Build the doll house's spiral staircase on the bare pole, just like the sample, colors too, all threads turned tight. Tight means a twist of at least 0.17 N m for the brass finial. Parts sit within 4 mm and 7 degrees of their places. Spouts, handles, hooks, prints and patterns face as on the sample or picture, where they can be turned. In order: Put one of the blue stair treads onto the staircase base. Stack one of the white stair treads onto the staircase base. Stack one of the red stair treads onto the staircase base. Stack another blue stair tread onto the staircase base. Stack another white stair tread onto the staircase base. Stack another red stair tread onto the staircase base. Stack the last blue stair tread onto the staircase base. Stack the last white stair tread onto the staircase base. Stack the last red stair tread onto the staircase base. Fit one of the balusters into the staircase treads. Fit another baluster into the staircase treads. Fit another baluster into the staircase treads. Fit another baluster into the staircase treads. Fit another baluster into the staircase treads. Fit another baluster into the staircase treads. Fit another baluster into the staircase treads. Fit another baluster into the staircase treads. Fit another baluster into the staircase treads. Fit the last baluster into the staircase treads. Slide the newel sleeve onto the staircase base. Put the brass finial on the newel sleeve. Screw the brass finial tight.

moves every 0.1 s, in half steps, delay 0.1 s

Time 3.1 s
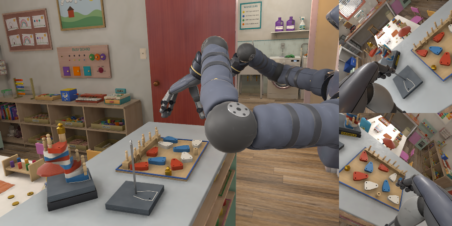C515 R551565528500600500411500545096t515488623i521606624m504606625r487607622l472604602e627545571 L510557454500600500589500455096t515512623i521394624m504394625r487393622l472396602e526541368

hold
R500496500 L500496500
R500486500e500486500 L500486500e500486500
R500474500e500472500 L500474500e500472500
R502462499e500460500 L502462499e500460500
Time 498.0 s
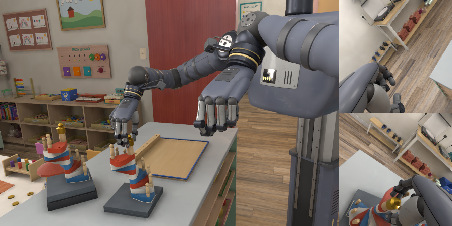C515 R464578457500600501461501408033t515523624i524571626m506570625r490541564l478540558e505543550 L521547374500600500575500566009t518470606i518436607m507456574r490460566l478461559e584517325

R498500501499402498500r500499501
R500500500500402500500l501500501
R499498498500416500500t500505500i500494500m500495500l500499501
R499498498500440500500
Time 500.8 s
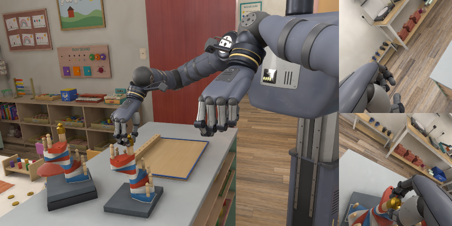C515 R464578457500600500434500425018t515530623i524563625m506564625r490543556l478542551e506544551 L521547374500600500575500566009t518470606i518436607m507456574r490460566l478461559e584517325

R498506501500608500500t503524491
R498504501500602500500i498487495m500488495
R500504500500578500500
R500504500501550502500t503525490
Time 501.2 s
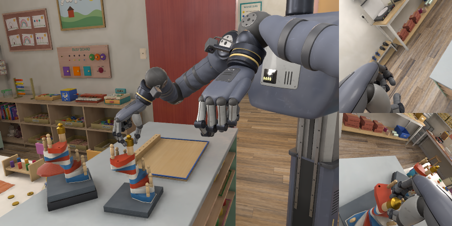C515 R464578457500600500400500492018t515530624i524562625m506564624r490543556l478542551e503559533 L521547374500600500575500566009t518470606i518436607m507456574r490460566l478461559e584517325

R501504502500524500500t504526490
R501504502502508499500t504527490
Ri497486496m499487495
Ri497486495
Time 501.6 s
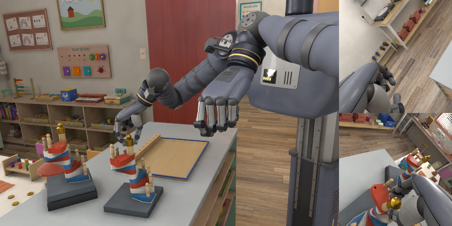C515 R464578457500600500400500503018t515530623i524562625m506564624r490543556l478542551e502561530 L521547374500600500575500566009t518470606i518436607m507456574r490460566l478461559e583517325

hold
R499500503
R499498503500498500500t502516495i499492497m500492497
Rt500503500i500499500m500499500
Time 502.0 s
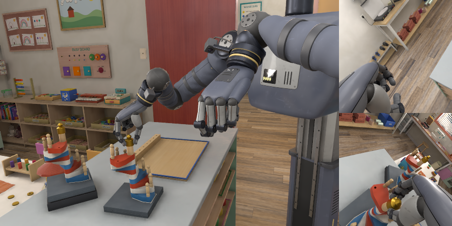C515 R464578457500600500400500502018t515530624i523562625m506563625r490543556l478542551e502561530 L521547374500600500575500566009t518470606i518436607m507456574r490460566l478461559e584517325

R501498502500498500500t500499500i500501500m500501500
R500498500500498500500t500498500i500503500m500503500
R500500500500492500500t500497500i500503500m500504500
R500500500500480500500t500496500i500506500m500505500r500499501l500499501
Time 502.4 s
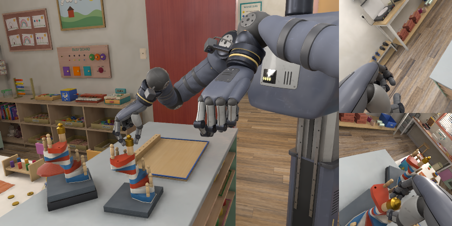C515 R464578457500600500400500501023t515527624i524565625m506566625r490543556l478542551e502561530 L521547374500600500575500566009t518470606i518436607m507456574r490460566l478461559e584517325

R500500500500462500500t500496500r500499502l501497503
R499500503500434500500r500498506l500499504
R501500502499410498500m501501500r500499504l501499503
R501498502499398498500l501500506
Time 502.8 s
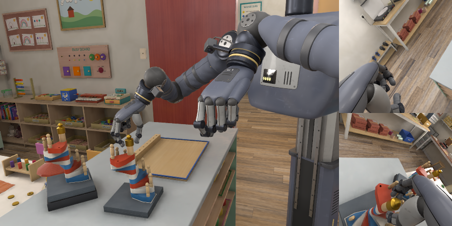C515 R464578457500600501410501456032t515523624i524571625m506570625r490541560l478540554e505552543 L521547374500600500575500566009t518470606i518436607m507456574r490460566l478461559e584517325

R500498500497396499500r500498503l501499504
R500498500497398499500r500498504l500500504e499440538
R498500501498402501500
R496498500498404501500
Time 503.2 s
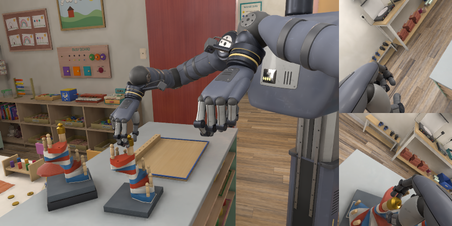C515 R464578457500600501465501406033t515523624i524571625m507571625r490539564l478539559e505541551 L521547374500600500575500566009t518470606i518436607m507456574r490460566l478461559e584517325

R497500499497402499500r500501501
R499500498499402498500r500501501
R499500498499404498500t500502500i500497500m500498500r500501501
R501498497500422500500t500510500i500495500m500495500
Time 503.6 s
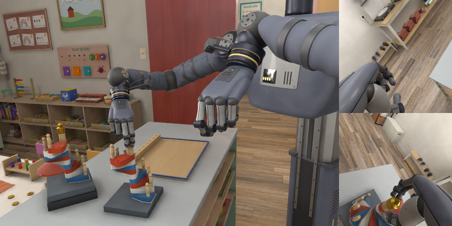C515 R464578457500600500534500406032t515523624i524570625m507570625r490540565l478539559e498545540 L521547374500600500575500566009t518470606i518436607m507456574r490460566l478461559e584517325

R502498499498448501500i500495500
R501500502500474500500t500504500i500495500m500495500
R501500502500494500500t500497500i500499500m500495500
Rt500504499i499497499m500498499
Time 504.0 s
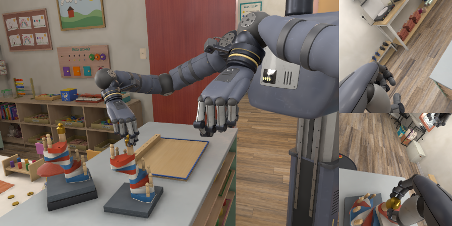C515 R464578457500600500556500417022t515529624i524566626m507566626r490540566l478539559e495546535 L521547374500600500575500566009t518470606i518436607m507456574r490460566l478461559e583517325

Rt502521493i498490497m499492496r500500498l500500498
R498504501t504535485i498483494m499485492r500500497
R500506500500502500500t504533486i498483494m499484493l501500497
R502506499500514500500i497482493r500500497
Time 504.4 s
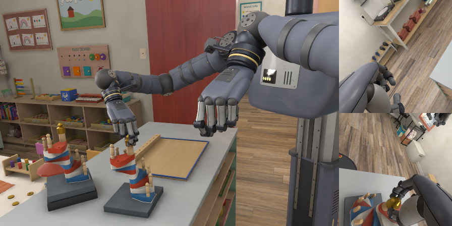C515 R464578457500600500555500416017t515532623i524564625m506564624r490540563l479539557e495546535 L521547374500600500575500566009t518470606i518436607m507456574r490460566l478461559e584517325

R502506499500530500500t504535483i497481493m499483492r500500497l501501498
R500506500502558499500t504534484i497482494m500484493l501501498
R500506500502586499500t504533485i497484494m500485493r500500497l500500498
R500506500500600500500t504530487m500486494l500500498
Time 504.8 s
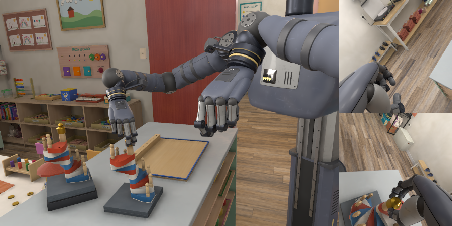C515 R464578457500600500527500404017t514532623i525564625m506564624r491540560l479540555e498545540 L521547374500600500575500566009t518470606i518436607m507456574r490460566l478461559e584517325

R502506499500600500500t504528489i497486495m500487495r500501497l500500498e535482552
R499506498500582500500t504526489m500488495l500501498
R499506498500558500500t505525490i498487495l500501498
R499506498500534500500t505524491i497488496m500488495r499501499
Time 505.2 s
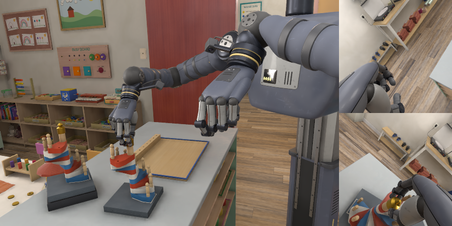C515 R464578457500600500464500407017t513531624i524563625m506564625r491541557l479541552e505542550 L522547374500600500575500566009t518470606i518436607m507456574r490460566l478461559e584517325

Rm500489496l500501499
Rr499501499
Rt505525490r500501499
hold
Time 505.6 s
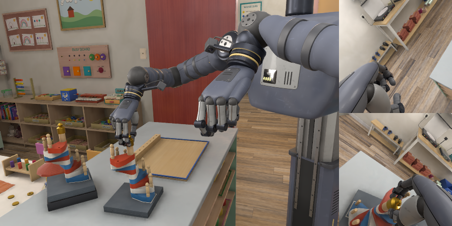C515 R464578457500600500455500411018t513531624i524564625m506564625r490542556l478542551e505541551 L521547374500600500575500566009t518470606i518436607m507456574r490460566l478461559e584517325

R498506501500512500500t506526490i498487496m499488495r500501499
R498506501500528500500t506527489
R500506500500556500500e506526489
R500506500502584499500
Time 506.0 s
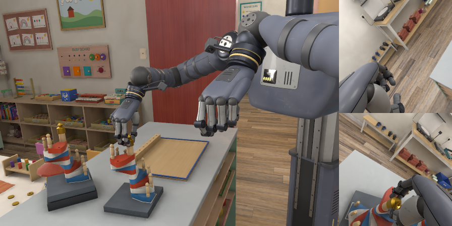C515 R464578457500600500443500418017t514531623i524564625m506564624r490543556l478542551e506542551 L521547374500600500575500566009t518470606i518436607m507456574r490460566l478461559e584517325

R499506498500600500500
R497506499500604500500
R497506499500586500500
R498506501500560500500
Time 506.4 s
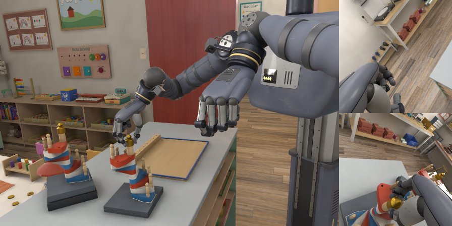C515 R464578457500600500404500473017t513532623i524564625m506564624r490543556l478542551e504553541 L522547374500600500575500566009t518470606i518436607m507456574r490460566l478461559e584517325

R498504501500534500500
R499504503502516499500t509526490i497487495
hold
hold
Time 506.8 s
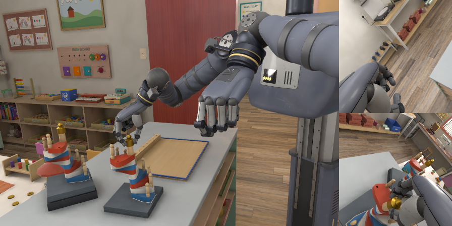C515 R464578457500600500400500494017t512532623i524563625m506564625r490543556l478542551e503559533 L521547374500600500575500566009t518470606i518436607m507456574r490460566l478461559e584517325

R499504503500486500500
R497504503500470500500
R497504503500464500500
R498504501500466500500t505521493i498489497m500491497
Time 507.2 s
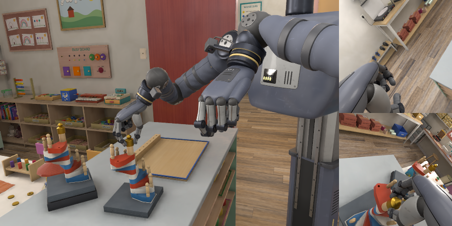C515 R464578457499600500402499480017t515531624i524564625m506564624r490543556l478542551e503557536 L521547374500600500575500566009t518470606i518436607m507456574r490460566l478461559e584517325

R498502501499476498500t500507498i499496499m500497499
R499498498t497499500i500501500m500502500
R499498498500496500500t497498500i500501500m500503500
R499498498500494500500t497498500i500503500m500504500
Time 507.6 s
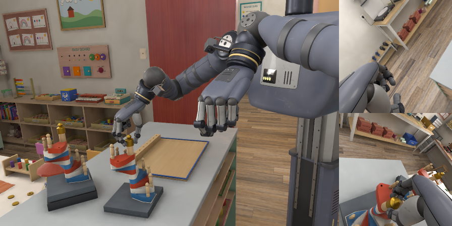C515 R464578457500600500406500466022t516529624i524566625m505565625r490543556l478542551e504554541 L521547374500600500575500566009t518470606i518436607m507456574r490460566l478461559e584517325

R500498500500482500500t498497499i500504500m500505500
R500500500500464500500t498495500r500499504l501498502
R499500503500434500500t499495500m501502500r500499503l501497503
R501500502500410500500t500497501i500501500m501501501r500498507l500499504
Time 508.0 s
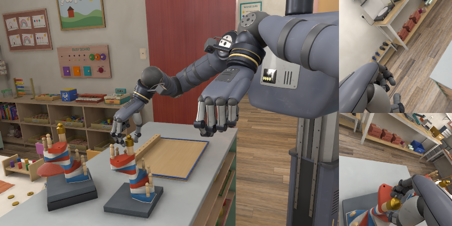C515 R464578457500600501419501441031t514524624i524569625m505570625r490542558l479540553e505548547 L521547374500600500575500566009t518470606i518436607m507456574r490460566l478461559e584517325

R498498501498404501500r500499504l500499503e499438538
R498498501497406499500t501500500
R498498501499406498500r500500502l500500502
R497500499498406501500r500500502l500500502
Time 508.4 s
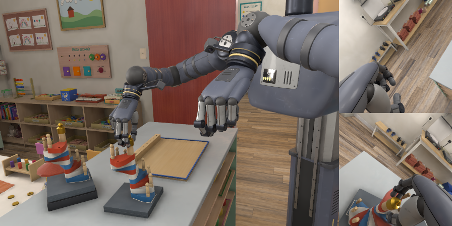C515 R464578457500600501467501405032t514523624i524570625m506570625r490541562l478539556e505540551 L521547374500600500575500566009t518470606i518436607m507456574r490460566l478461559e584517325

R499500498498414501500t500505500i500496500m500495500r500500504l501500504
R500500500500434500500t500510500l501500503
R502500499500460500500t500504500i500496500m500494499
R502500499500484500500t500504500i500496500m500494500
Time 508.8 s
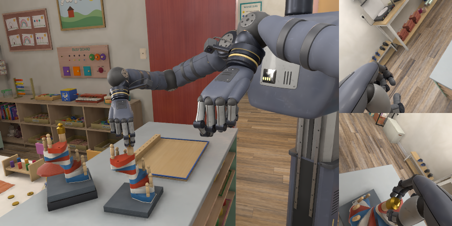C515 R464578457500600500522500402023t515529624i524567625m506566626r490541566l479539560e500543544 L521547374500600500575500566009t518470606i518436607m507456574r490460566l478461559e584517325

Rt500498500i500495500m500499500
R501500502500502500500i500495500
Rt501514496i499494498m500493497r500500498l500500499
R499506503t503529490i498488495m499486494r500500497l500500497
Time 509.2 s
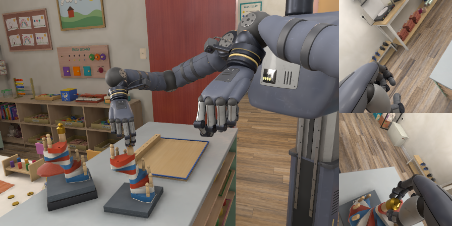C515 R464578457500600500525500403021t515528624i524564626m506564625r490541566l479539560e499544543 L521547374500600500575500566009t518470606i518436607m507456574r490460566l478461559e584517325

R501506502500504500500t504535485i497484493m499483492
R500504500500508500500t503528489i497486495m499486494r500500497l501500497
R500504500500516500500t504531487i497484495m500484493r500500497l501501498
R500504500500526500500m500483492r500500497l501501498
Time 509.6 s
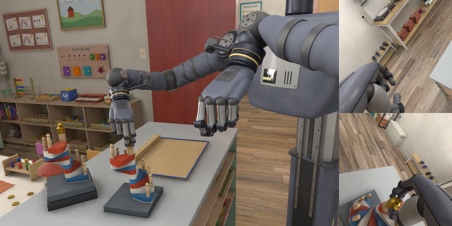C515 R464578457500600500519500402017t514531624i524563625m505563625r490541562l479540556e500544544 L521547374500600500575500566009t518470606i518436607m507456574r490460566l478461559e584517325

R500504500500536500500t505530488i497485495m500484493r500500497l500500498
R500504500500542500500t505527489i497487495m500485493r500500497l500500498
R498506501500542500500t507524491i498489496m500486494l500500498
R496504500502542499500t509522492i498491497m500488495r500501497l500501498
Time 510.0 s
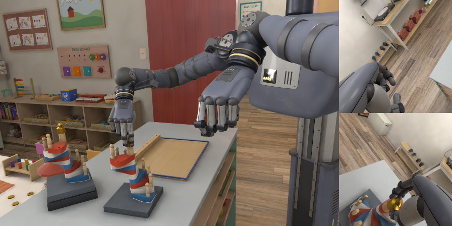C515 R464578457500600500495500400017t510531623i524562625m506564625r490540559l479540554e502542548 L521547374500600500575500566009t518470606i518436607m507456574r490460566l478461559e584517325

R496504502502544499500t510521493l500501498
R496504502500544500500t510520493i497492497
R498504501500544500500t511519494m499489496r499501499l500501499
R498504501500542500500
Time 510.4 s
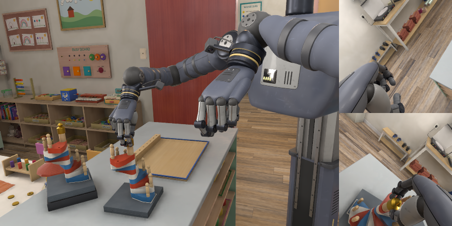C515 R464578457500600500466500406017t510531623i524563625m507564625r490541557l478541551e504540551 L521547374500600500575500566009t518470606i518436607m507456574r490460566l478461559e584517325

R496504502500536500500t512521493i498491497m499488495r499501499
R496504502500526500500t512522493i498490497r500501499
R498504501501516502500t513523492m499487495
Rt513524492
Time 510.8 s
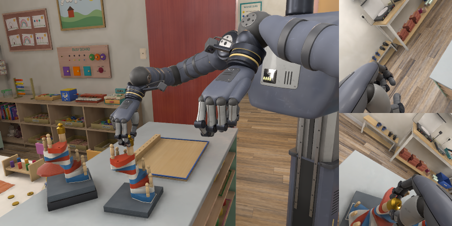C515 R464578457500600500446500416017t510531623i524562625m507564625r490542556l478542551e505540552 L521547374500600500575500566009t518470606i518436607m507456574r490460566l478461559e584517325

Rt514524492
hold
hold
R496504502500508500500t515523492
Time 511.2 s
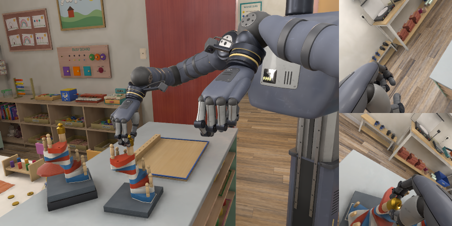C515 R464578457499600500445500416017t510531623i524563625m507564625r490543556l478542551e505540552 L521547374500600500575500566009t518470606i518436607m507456574r490460566l478461559e584517325

R498504501499514498500
R498504501500524500500
R498504501500534500500
R498504501500542500500t515523492
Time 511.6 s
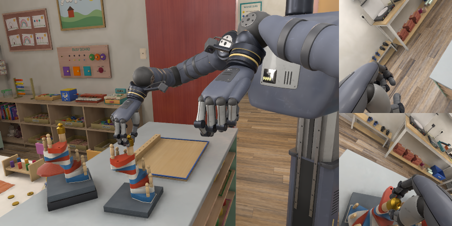C515 R464578457499600500436499423018t511530624i524563625m507563625r490543556l478542551e505541551 L521547374500600500575500566009t518470606i518436607m507456574r490460566l478461559e584517325

R498504501502544499500
R498504501500542500500
R498504501500540500500
R500504500500530500500
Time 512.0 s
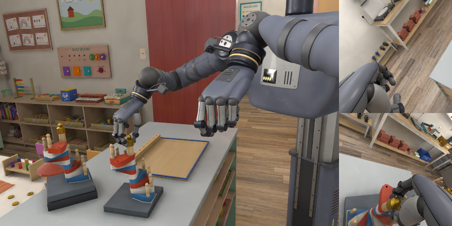C515 R464578457500600500417499445017t511531624i524562625m507563625r490543556l478542551e505545548 L521547374500600500575500566009t518470606i518436607m507456574r490460566l478461559e584517325

R500504500500520500500
R500504500500512500500t515521493i498491497m498488495
hold
hold
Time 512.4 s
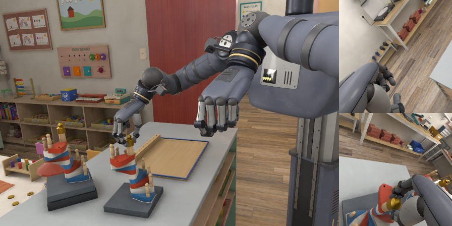C515 R464578457500600500411499455017t510531623i524562625m506563625r490543556l478542551e504548545 L521547374500600500575500566009t518470606i518436607m507456574r490460566l478461559e584517325

R500504500502510499500
R500504500502518499500
R500504500500528500500
R501504502500538500500
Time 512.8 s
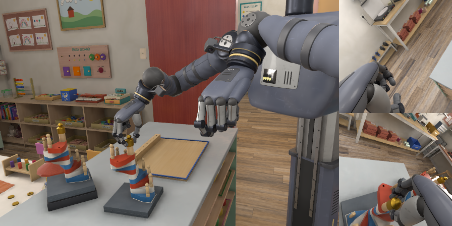C515 R464579457500600500408500462017t509531623i524562625m506563625r490543556l478542551e504550544 L521547374500600500575500566009t518470606i518436607m507456574r490460566l478461559e584517325

R501504502500544500500
R500504500500542500500
R501504502500534500500
R501504502500524500500
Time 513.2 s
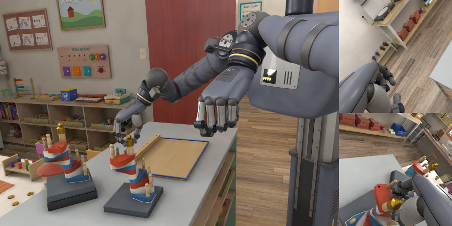C515 R464579457500600500401500488016t507531623i524561624m506564625r490543556l478542551e502555537 L521547374500600500575500566009t518470606i518436607m507456574r490460566l478461559e584517325

R499504503500514500500
R499504503502508499500
hold
hold
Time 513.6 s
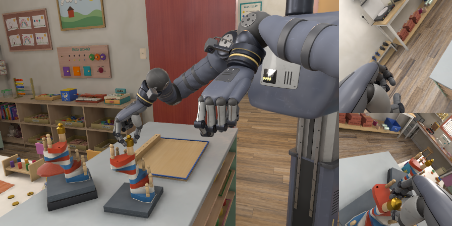C515 R464579457500600500400500494016t507532623i524561624m506564625r490543556l478542551e502557534 L521547374500600500575500566009t518470606i518436607m507456574r490460566l478461559e584517325

R501504502500488500500
R500504504500474500500
R500504504500466500500
R499502503499468498500t513515496i498494498m500491496
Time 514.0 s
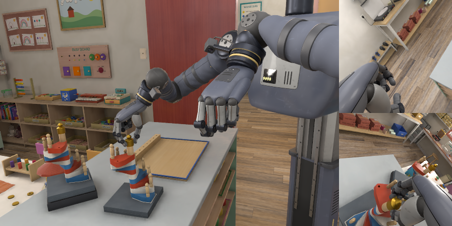C515 R464579457499600500403499477016t509531623i525562625m506563625r490543556l478542551e503554539 L521547374500600500575500566009t518470606i518436607m507456574r490460566l478461559e584517325

R501500502499480498500t503505499i499497499m500497499
R500498500500492500500t497500499i500499499m500501500
Rt497498499i500501499m500503500
Rt498497500i500502500m500504500
